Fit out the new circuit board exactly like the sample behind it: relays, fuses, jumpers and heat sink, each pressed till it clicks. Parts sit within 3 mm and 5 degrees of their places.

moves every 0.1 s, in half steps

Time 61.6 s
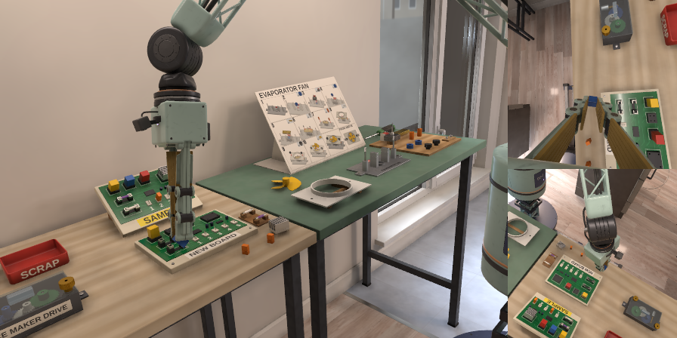C518 R458588433494596473452521585020e553429465

R490496522490534516500
R492496521493534517500
R492498521495534516500
R492500521499536515500
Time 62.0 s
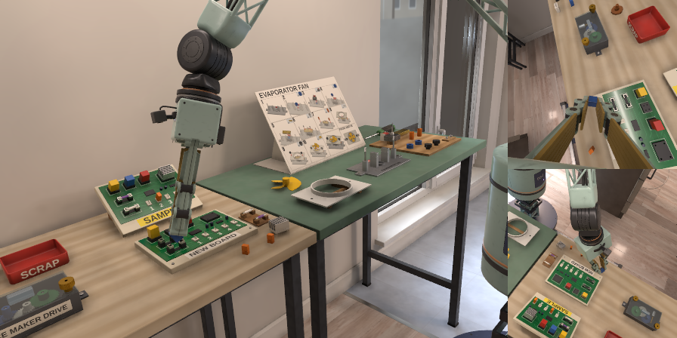C518 R456588437474592470474524594020e558423468

R490500522501536515500
R492502521504534513500
R491500524508536512500
R493500523511536513500
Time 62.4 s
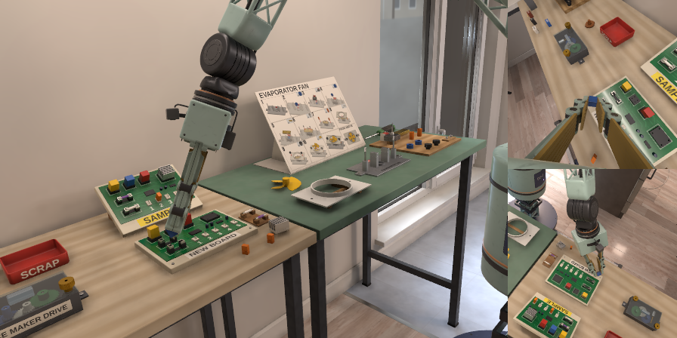C518 R454588443459589479497521598020e562420466

R493502523513536513500
R494504525513534515500
R493506523511534515500
R489506525511536515500
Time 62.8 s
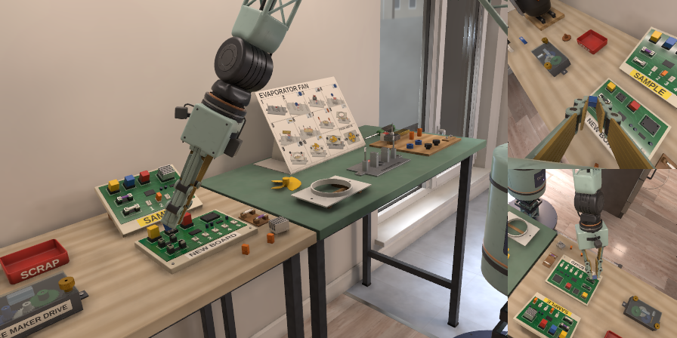C518 R452587448447585497520515597020e564419460

R494508525513536515500
R492504526517534513500
R489504525517534513500
R489504525519534513500
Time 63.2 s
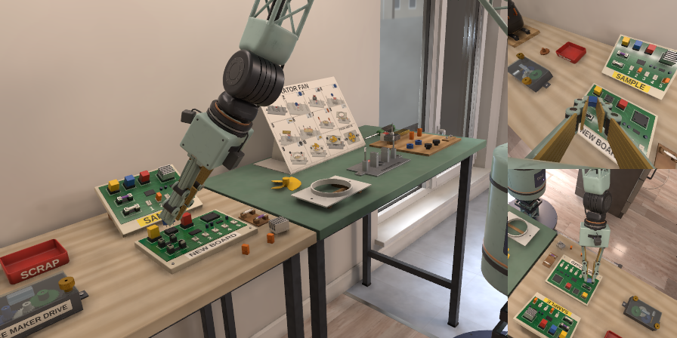C518 R450588454442579518542510590020e562422452

R489502525518536511500
R488504527518536511500
R486508528518536509500
R485510526518534509500
